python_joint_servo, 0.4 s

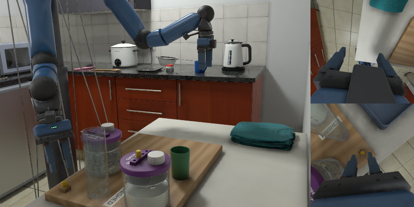R joints 45 2 88 6 -68 164, 411 -519 92, 34 -20 -92, -51 -86 0, 32. L joints 2 30 85 0 -115 -2, 596 230 280, 0 0 -100, 0 -100 0, 94. Torso joints 833. Base. Camera 996 -1082 456, -44 87 -25, 90 44 -4
right.servo_j([0.794, 0.027, 1.541, 0.110, -1.180, 2.863])
right.gripper.move(0.032)
left.servo_j([0.027, 0.522, 1.490, 0.000, -2.011, -0.027])
left.gripper.move(0.094)
torso.move(0.833)
base.move(0.000, 0.000, 0.000)

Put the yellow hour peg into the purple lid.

right.servo_j([0.788, 0.077, 1.384, 0.113, -1.075, 2.857])
right.gripper.move(0.024)
left.servo_j([0.027, 0.522, 1.491, 0.000, -2.011, -0.027])
